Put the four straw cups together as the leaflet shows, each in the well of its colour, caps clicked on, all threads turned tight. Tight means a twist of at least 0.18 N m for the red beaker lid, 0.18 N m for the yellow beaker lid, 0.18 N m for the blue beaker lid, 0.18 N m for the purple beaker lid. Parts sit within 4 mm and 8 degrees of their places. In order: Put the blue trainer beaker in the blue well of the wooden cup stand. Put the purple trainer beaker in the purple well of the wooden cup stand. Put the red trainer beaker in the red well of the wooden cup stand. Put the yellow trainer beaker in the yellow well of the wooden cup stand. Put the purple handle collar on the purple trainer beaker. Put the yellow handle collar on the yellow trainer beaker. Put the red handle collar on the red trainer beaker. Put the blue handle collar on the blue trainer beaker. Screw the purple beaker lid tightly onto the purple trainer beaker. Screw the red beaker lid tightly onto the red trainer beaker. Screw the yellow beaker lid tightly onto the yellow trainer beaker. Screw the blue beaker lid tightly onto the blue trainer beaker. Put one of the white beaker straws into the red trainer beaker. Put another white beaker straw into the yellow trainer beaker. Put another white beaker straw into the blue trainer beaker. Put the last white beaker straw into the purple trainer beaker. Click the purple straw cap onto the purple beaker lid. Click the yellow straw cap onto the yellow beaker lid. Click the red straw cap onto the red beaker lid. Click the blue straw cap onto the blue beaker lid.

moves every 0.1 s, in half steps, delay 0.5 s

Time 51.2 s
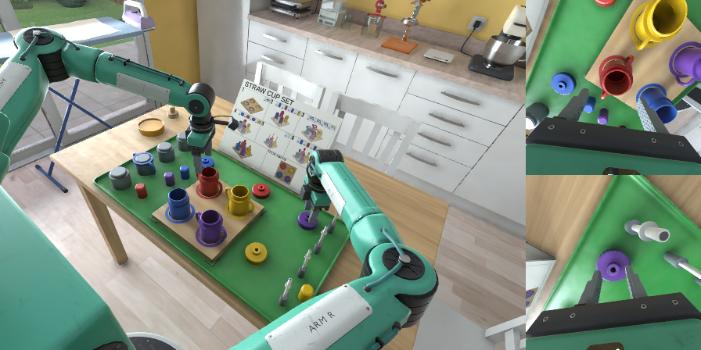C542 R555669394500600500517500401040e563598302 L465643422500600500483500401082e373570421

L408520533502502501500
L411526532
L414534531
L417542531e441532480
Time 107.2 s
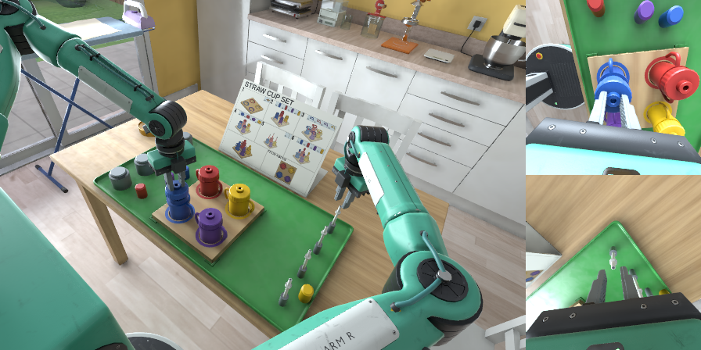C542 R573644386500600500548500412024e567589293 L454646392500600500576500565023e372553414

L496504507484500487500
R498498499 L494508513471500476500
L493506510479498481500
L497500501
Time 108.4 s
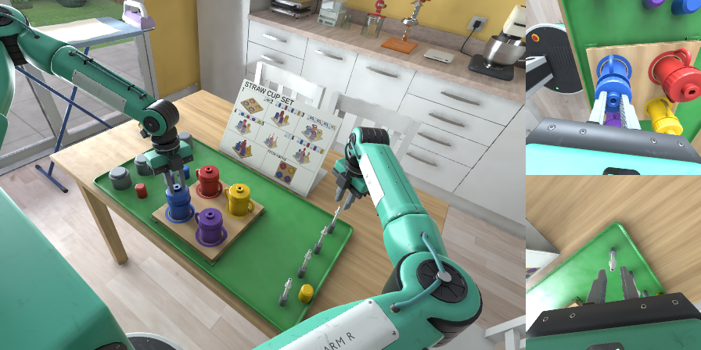C542 R573644386500600500549500413024e567589293 L454649392507599492576500565023e367559416

L500506500500602500500e497526512
L501506498501604498500
L501506498501604498500e499522509
L501506498498604499500
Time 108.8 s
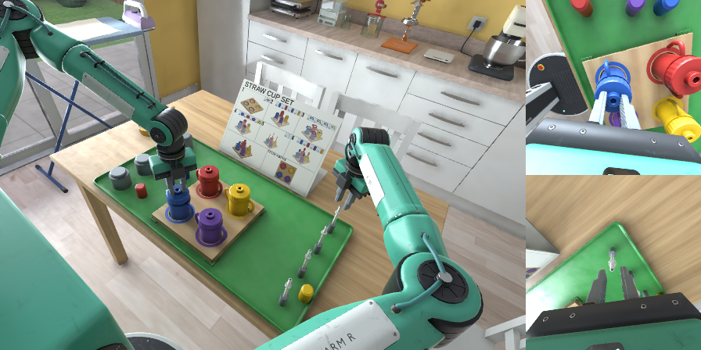C542 R573644386500600500549500413024e567589293 L454650392500600500596500528023e373556416

L501506498498604499500e499524509
L501506498499604497500
L501508498499604497500e499522509
L499508497500604500500e502518508
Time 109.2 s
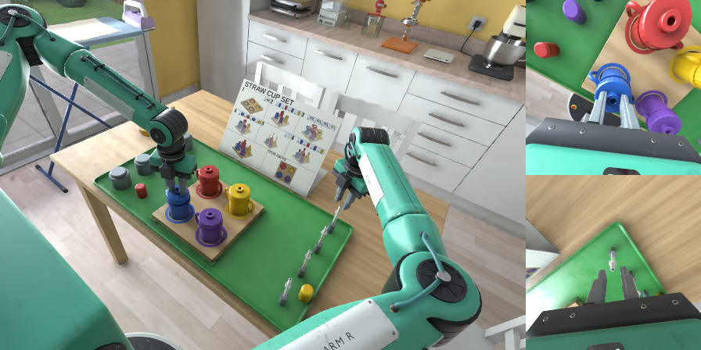C542 R573644386500600500549500413024e567589293 L454650392500600501588501452023e372561418

L499508497500606500500e502520508
L499508497498604499500e500522507
L499508497498602499500e500522507
L499508497501602498500e500522507
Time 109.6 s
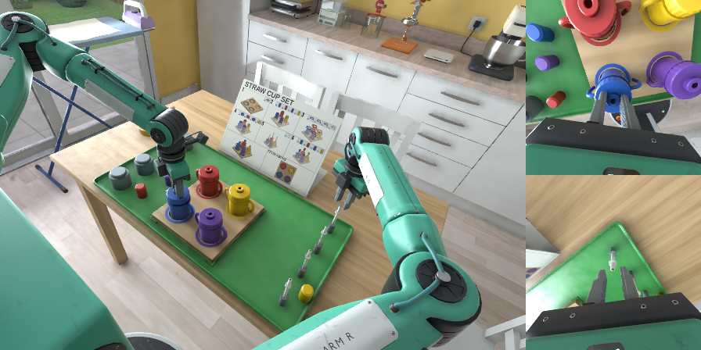C542 R573644386500600500549500413024e567589293 L455651392500600500537500407023e371565419

L499508497501604498500e498520506
L499508497498606499500e498520506
L499508497498606499500e498520506
L498508496499604497500e499518504
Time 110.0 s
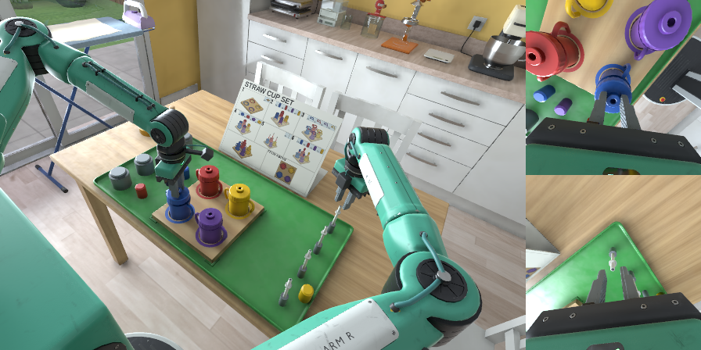C542 R573644386500600500549500413024e567589293 L455651392499600500459500409023e371568420

L497508498499602497500e497520505
L498508499498604499500e496522507
L498508499498604499500e499520504
L498508499499604497500e501516503
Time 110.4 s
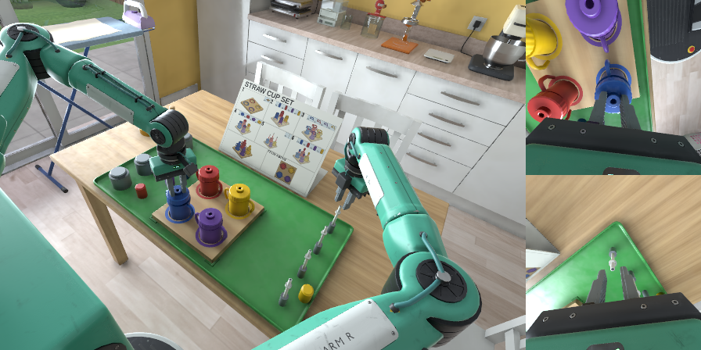C542 R573644386500600500549500413024e567589293 L454651392499600500403499475023e371570421

L498508499499610497500e497520505
L498506499501614498500e499518504
L498504499501610498500
L498502499498598499500e498514503
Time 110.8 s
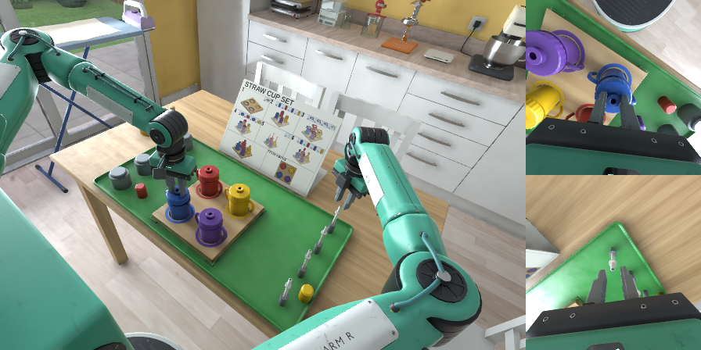C542 R573644386500600500549500413024e567589293 L454651392499600500409499542023e370573422

L498502499498560499500
L498502499500522500500
hold
hold
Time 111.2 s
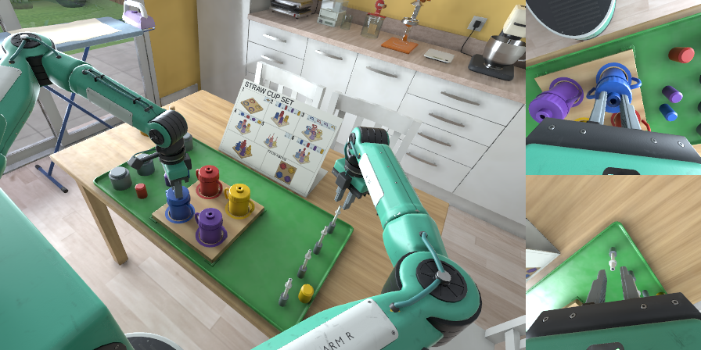C542 R573644386500600500549500413024e567589293 L454651392500600501470499595023e369576423

L498502499500500500511
hold
hold
hold
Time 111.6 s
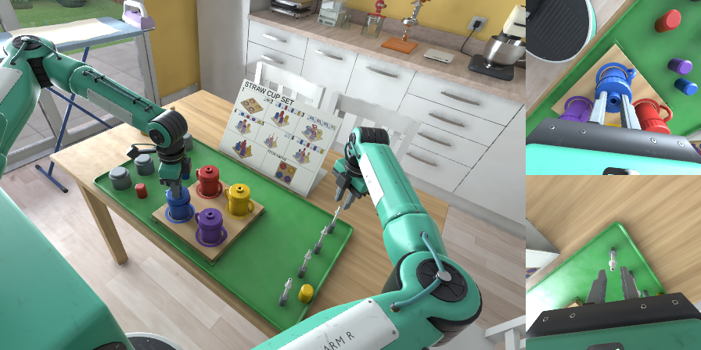C542 R573644386500600500549500413024e567589293 L454651392500600500497500600023e369576423

L498500499498480499500
L499496497498444499500
L498494496500414500500e501492498
L499496497500396500500
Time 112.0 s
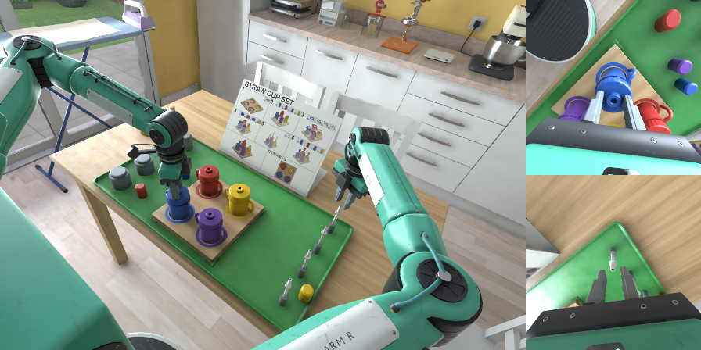C542 R573644386500600500549500413024e567589293 L454651392500600500497500600034e369576423

L499496497500390500500e505486496
L499498497499390502500
L499498497499388502500e507486497
L501498498500388500500
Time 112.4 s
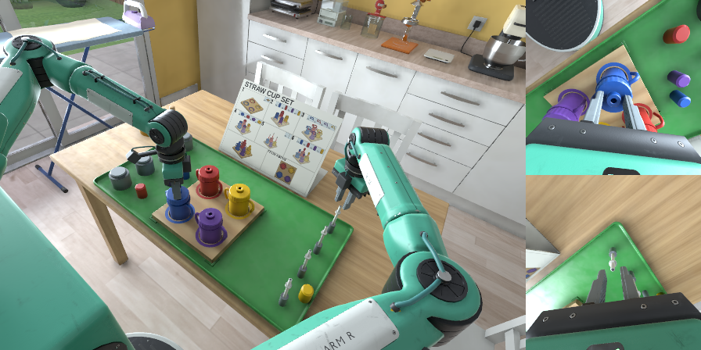C542 R573645386500600500549500413024e567589293 L454651392500600500459500591034e369576422

L500498500502388501500e507488497
L500500500500388500500
L501498498500388500500e507486497
L498498499499388502500
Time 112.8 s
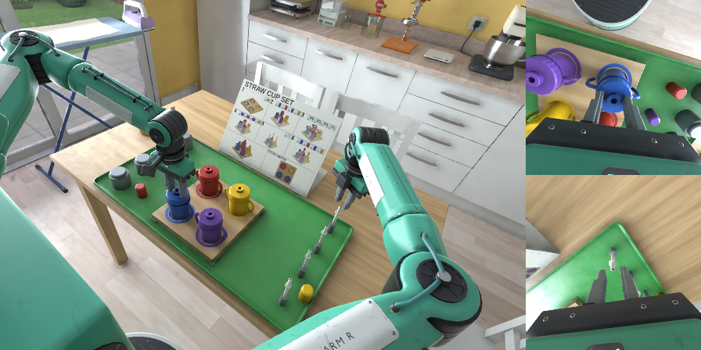C542 R573644386500600500549500413024e567589293 L454651392500600499405500530034e369573422

L500498500499390502500e508486496
L500500500500388500500
L500498500500388500500e506484494
L498498499500388500500
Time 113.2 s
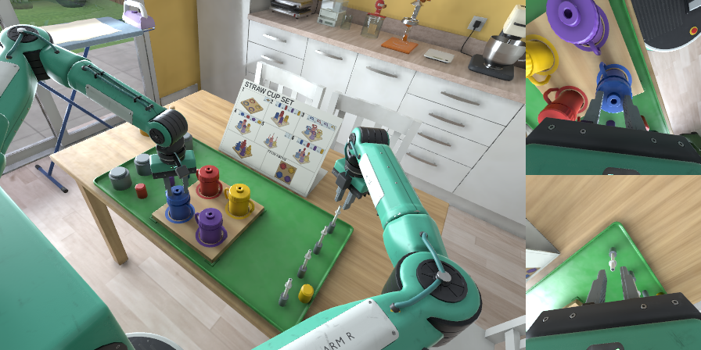C542 R573644386500600500549500413024e567589293 L455651392500600500415500447034e370570421

L498498499500390500500e508486496
L498498499499390502500
L497498501499388502500e509486494
L497498501500388500500
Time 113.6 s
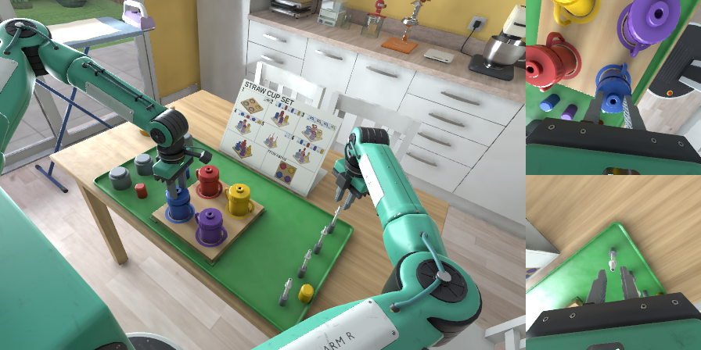C542 R573644386500600500549500413024e567589293 L455651392500600500484500401034e371566420

L498498499500392500500e504482493
L498500499500398500500
L498498499500412500500e507484493
L498498499500430500500
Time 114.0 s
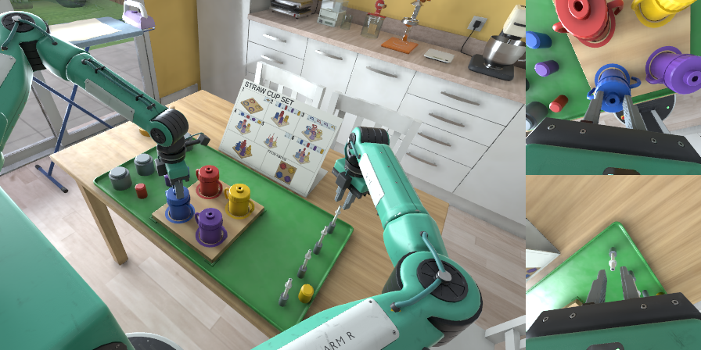C542 R573645386500600500549500413024e567589293 L455651392500600500564500423034e372563419

L498500499500454500500
L498506499
L498506499500496500466
hold
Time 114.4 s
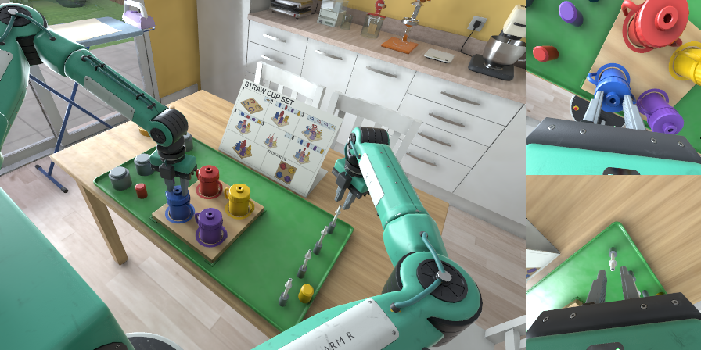C542 R573644386500600500549500413024e567589293 L454651392500600500599500490034e373558417

hold
hold
hold
hold
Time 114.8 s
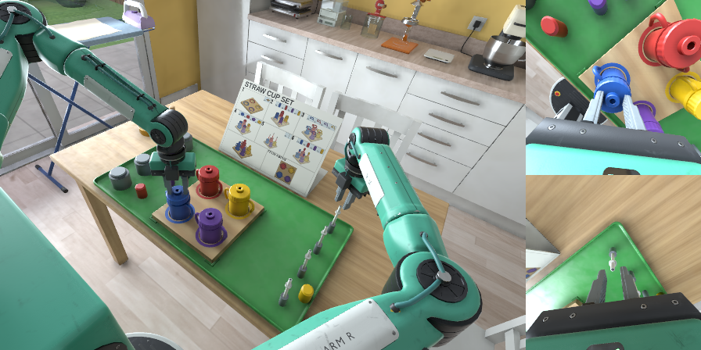C542 R573644386500600500549500413024e567589293 L454651393500600500599500511028e373558416

L501506498501526498500
L501508498501572498500e502516508
L501510498498602499500e501522510
L501512498498612499500e499528512
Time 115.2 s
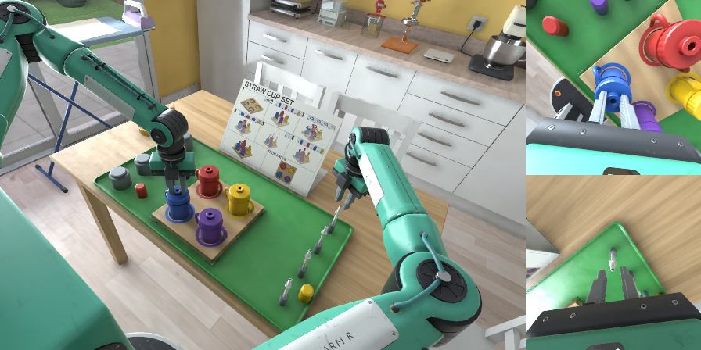C542 R573644386500600500549500413024e567589293 L454651393499600500599501511023e373558416

L501514498500614500500e501530513
L501516498501614498500e502528511
L499518497498612499500e502528511
L499518497498612499500e503528509
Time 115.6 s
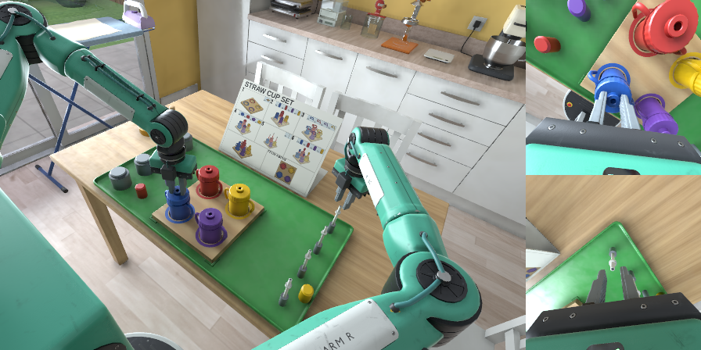C542 R573644386500600500549500413024e567589293 L454651392500600500590500457023e373560417

L499520497498614499500e503528509
L499522497500612500500e502532511
L499524497500612500500e503528509
L499526497498614499500e502526508
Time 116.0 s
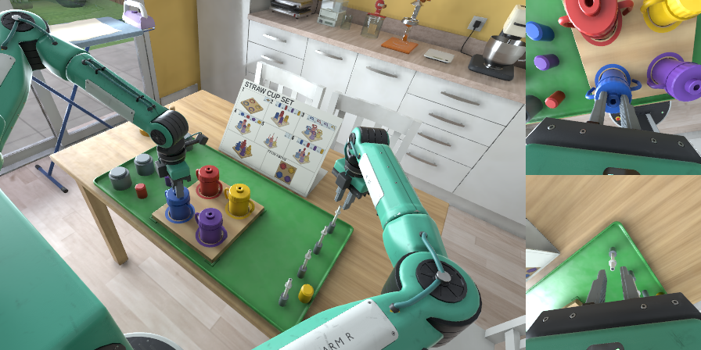C542 R573644386500600500549500413024e567589293 L455652392500600500527500404023e372564419

L499526497498614499500e501528510
L499526497498612499500e501528510
L498526499498612499500e503522507
L498526499499612497500e501522506
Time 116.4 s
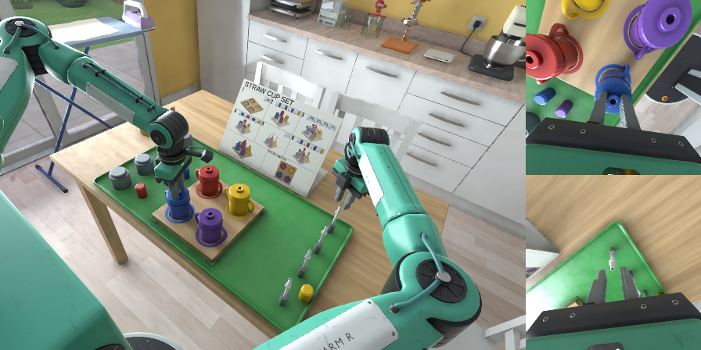C542 R573644386500600500549500413024e567589293 L455652392500600500445500416023e371567420

L498526499501612498500
L498526499500614500500
L498526499498612499500e500526507
L498526499498610499500e501520506
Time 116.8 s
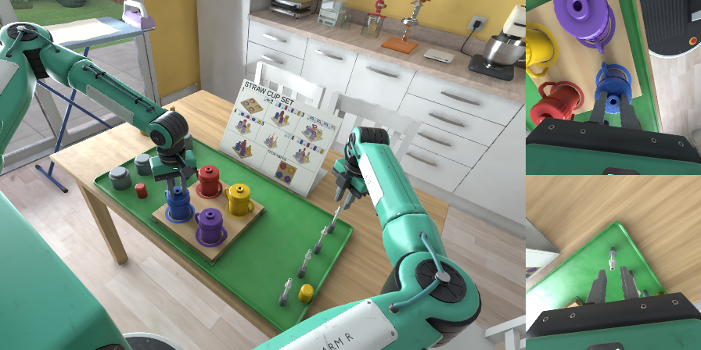C542 R573644386500600500549500413024e567589293 L454652392500600500401500486023e371570421

L498526499498602499500e501522506
L498526499498590499500e501522506
L499526497498568499500
L499524497498536499500
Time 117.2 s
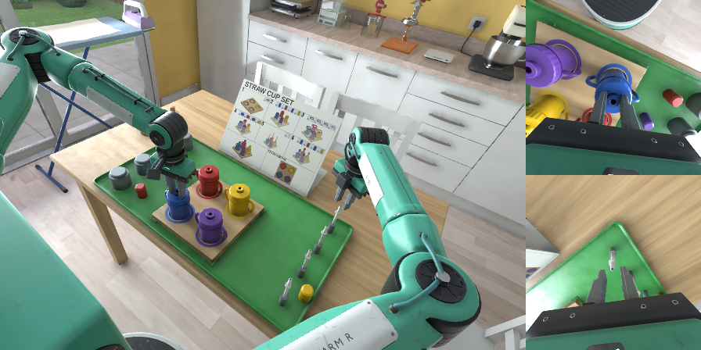C542 R573644386500600500549500413024e567589293 L454652392500600500424499565023e370573422

hold
hold
R500524500 L501514496
R501548503 L501504496498498499500
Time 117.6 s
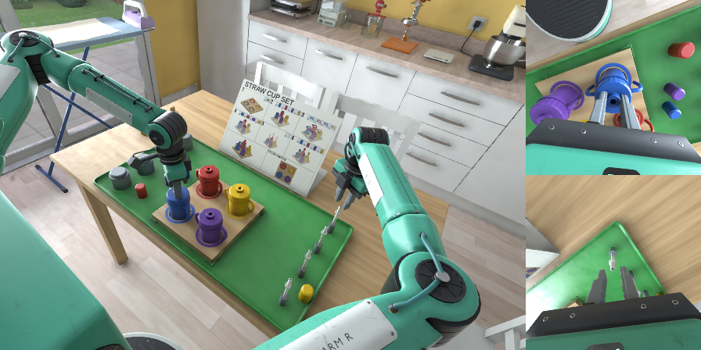C542 R573644386500600500549500413024e567589293 L454652392500600501469499595023e369574422

R499542502 L501502496498462499500
R498520499e499504504 L501502496498426499500e507492497
R498506496 L499502497500444500500
R499500497500500500476 L499502497500478500518
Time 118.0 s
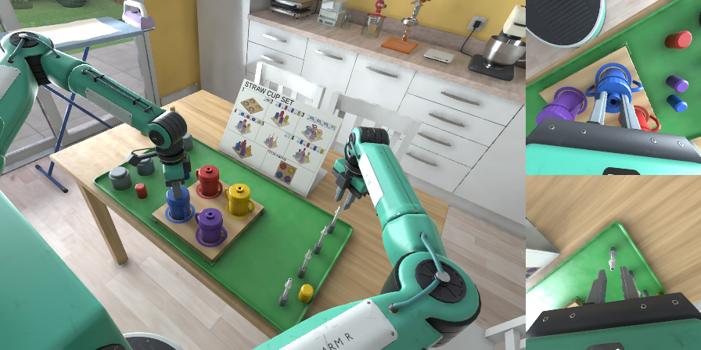C542 R573646386500600500549500413024e567590293 L454652392500600501470499595023e369574422

hold
hold
hold
hold
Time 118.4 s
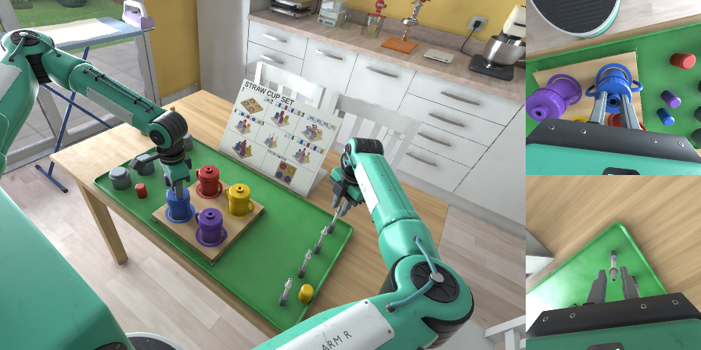C542 R573653386500600500549500413024e567592294 L454652392500600500438500578023e370573422

hold
hold
hold
R498496499 L498498499500498500500
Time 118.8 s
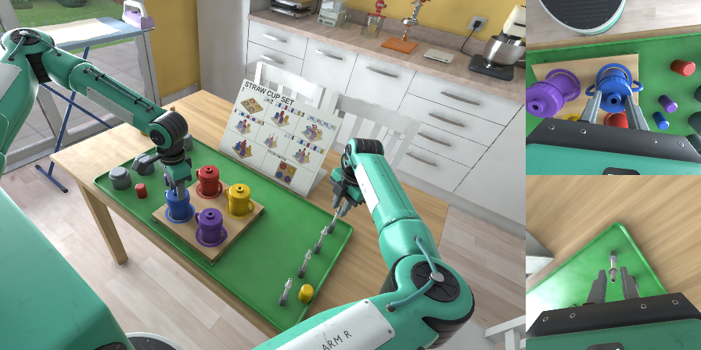C542 R573653386500600500549500413007e567592294 L454652392500600500437500578041e370573422

R498474499 L498484499500478500500
R498446499 L495468504500452500500
R497416498 L481460518500426500500
R493400500 L465464534500408500508e449484490
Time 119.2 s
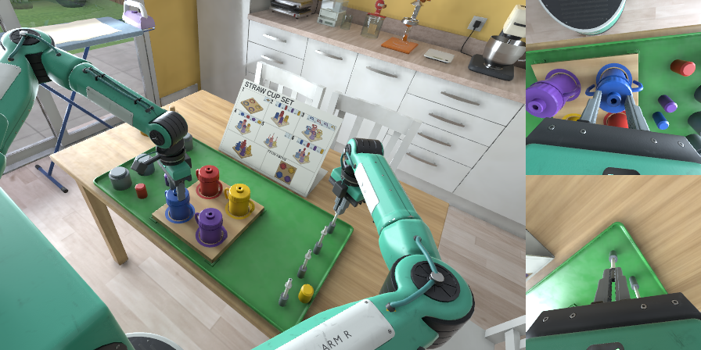C542 R573653386500600500549500413007e567592294 L454652392500600500437500578041e370573422

R468406508 L455480549500402500500e443490488
R441422516 L453496555500400500500e442502490
R418442525 L452506557500398500500e443510491
R405460530 L452510554500398500500e449512490
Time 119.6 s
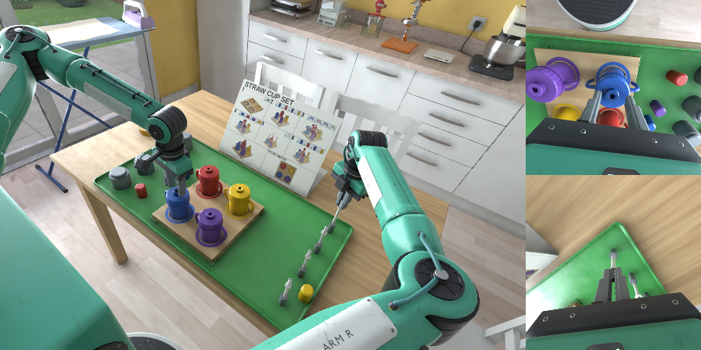C542 R573642387500600500549500413007e566587293 L452646394500600500414500551041e366571421

R401472530 L453514553499400502500e453512491
R396474529 L453516553501400503500e458514491
R398478530 L454518551502400501500e461516491
R396484529 L456520552500400500500e463518490
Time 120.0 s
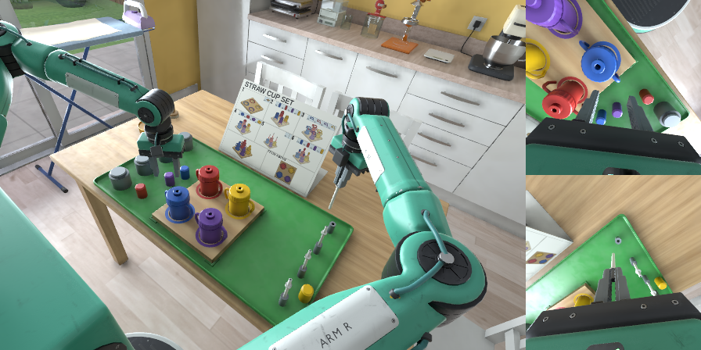C542 R561625390500600500549500413007e563579297 L442645406500600500403500477049e352570418

R399486529 L456522552500400500500e465524491
R398486530 L457524550501400503500e463538494
R398488530 L460524545499406502500e472534496
R396492529502500501500 L463524540500414500500e476524493
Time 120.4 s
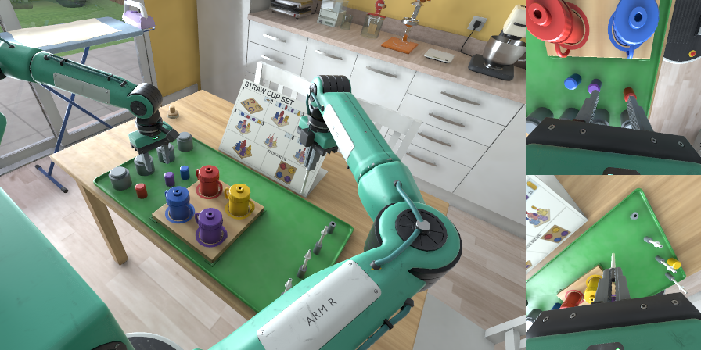C542 R536619398500600499549499413007e556574306 L431649419500600500455500411049e341573415

R396494529 L473522530502432501500e486512496
R399496529 L483518518502452501500
R399500529 L492508509502474501500
R399504529 L497500501500492500500
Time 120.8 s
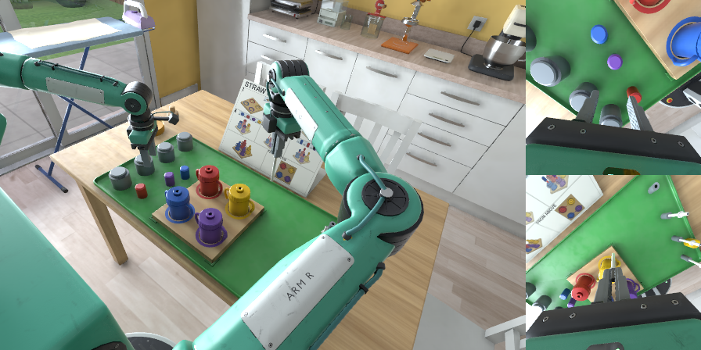C542 R516616404500600499549499413007e547572317 L422654429500600499519499402049e332580413

R403510526
R414514524
R438522517 L501498498
R461524508
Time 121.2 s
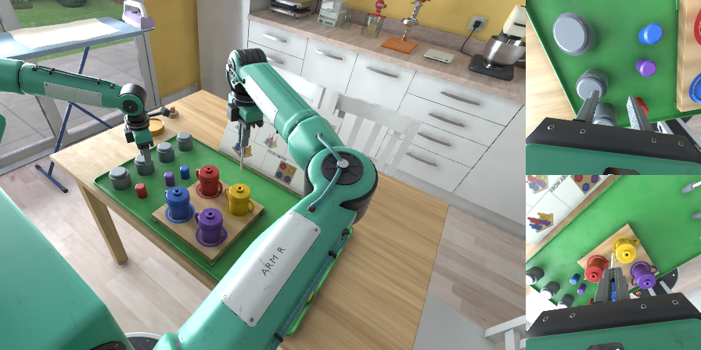C542 R493616411500600499549500413007e534571328 L418658434500600500555500417049e330582412

R483516503
R496504499
hold
hold
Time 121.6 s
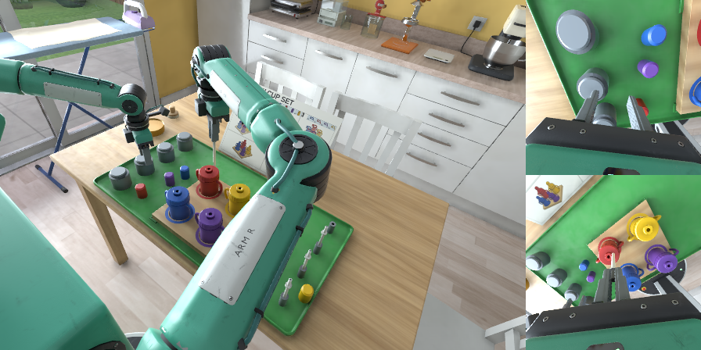C542 R474620417500600499549499413007e521573337 L417658434500600500556500417049e330582412

L499498497
hold
hold
R501496496 L501498496
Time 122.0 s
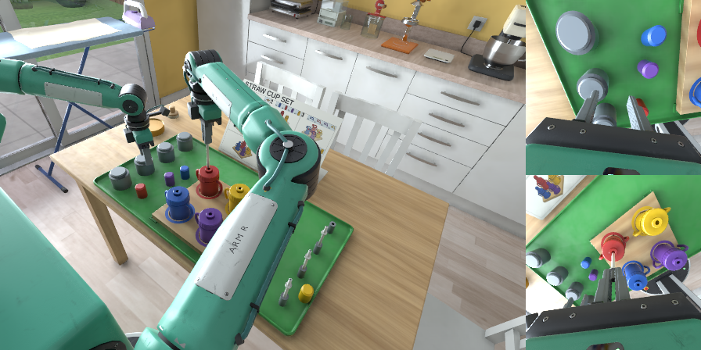C542 R472622418500600500549500413007e519574338 L418658434500600500555500417049e330582412

hold
R501498496
hold
hold
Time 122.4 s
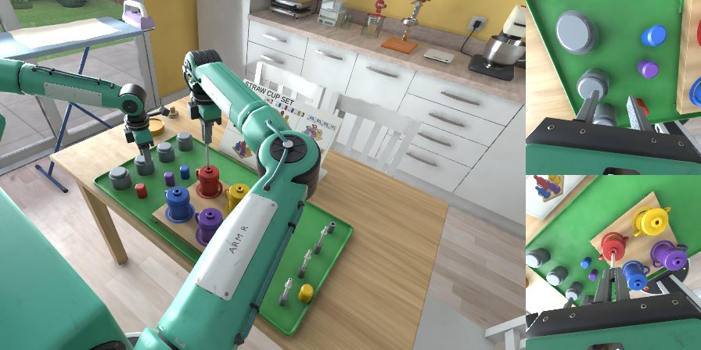C542 R472622418500600500549500413007e519574338 L418658434500600500555500417049e330582412

R504504498
R506510499
R504516498
R502520497
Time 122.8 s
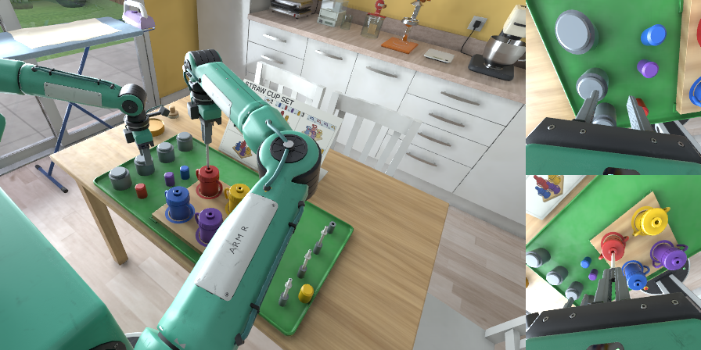C542 R472622417500600500549500413007e520574337 L418658434500600500555500417049e330582412

R501512496
hold
hold
R499534497e498510503
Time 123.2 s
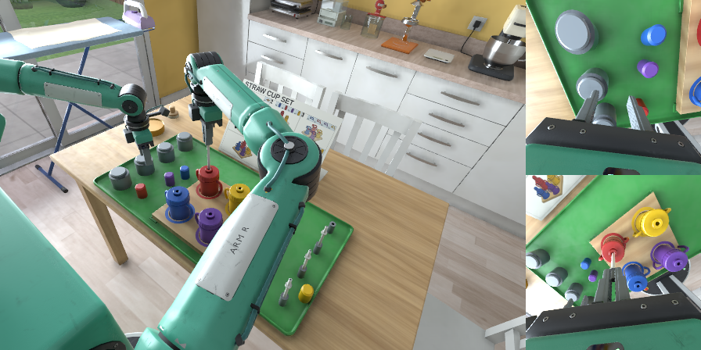C542 R473624418500600500549500413007e520575338 L418658434500600500555500417049e330582412

R501572498e503532507
R501590498
R501588496
R501562496
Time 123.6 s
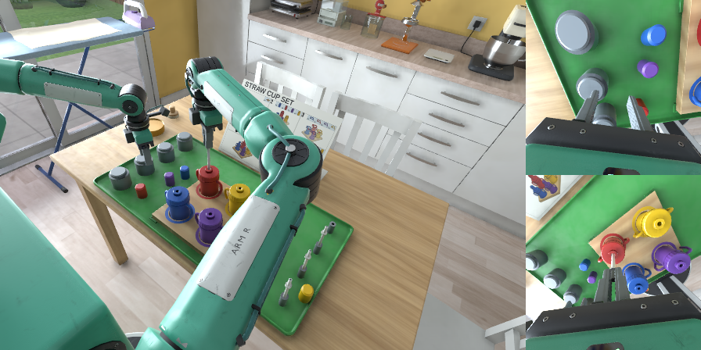C542 R473627418500600500549500413007e521576338 L418658434500600500555500417049e330582412

R499530497
hold
R501504496500500500517
hold
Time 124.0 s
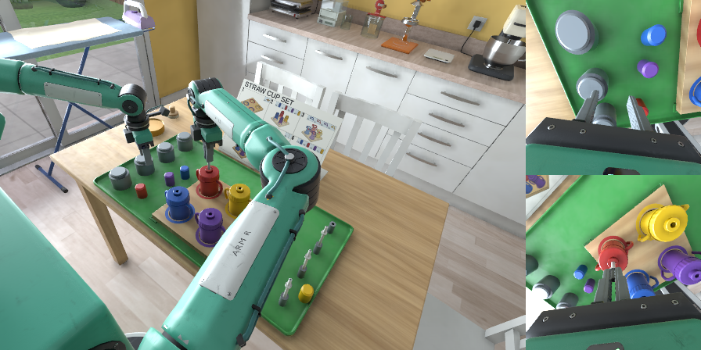C542 R473646418500600499549500413007e522584339 L418658434500600500555500417049e330582412

hold
hold
R499490497
R499472497
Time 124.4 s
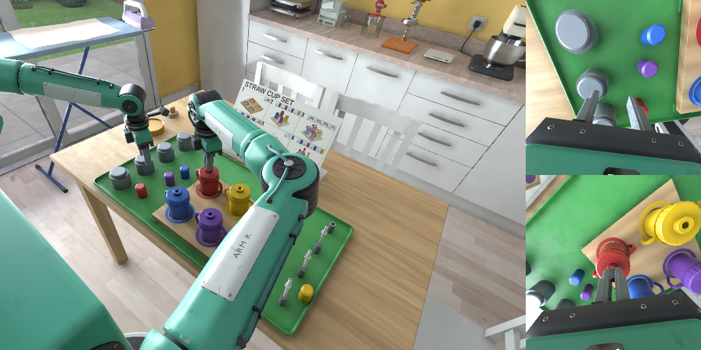C542 R473648418500600500549500413014e522586339 L418658434500600500555500417049e330582412

R502448497
R511426491
R524416482500498500500
R547426469
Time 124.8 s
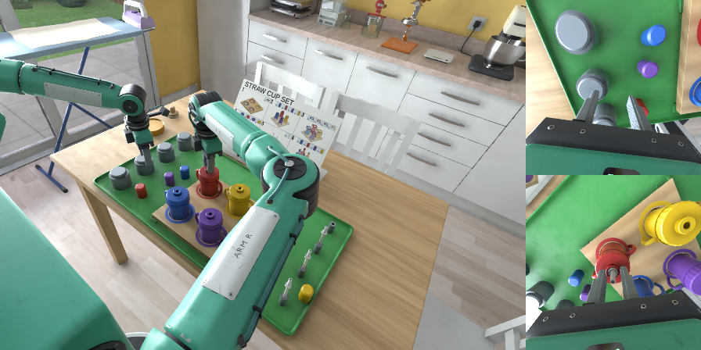C542 R473648418500600500549500413024e522586339 L418658434500600500555500417049e330582412

R568444456500498500500
R582466449500498500500
R586478447500498500500
R587486445
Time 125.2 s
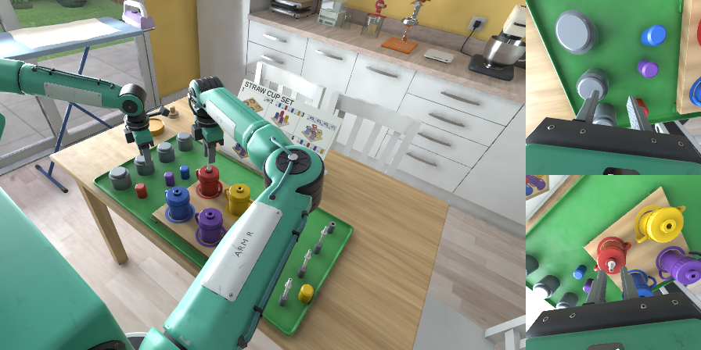C542 R475633416500600500549500413024e524579336 L418658434500600500555500417049e330582412

R586492444500498500500
R584496446e556500441
R587500445497498501500e552502441
R587504445e549510441
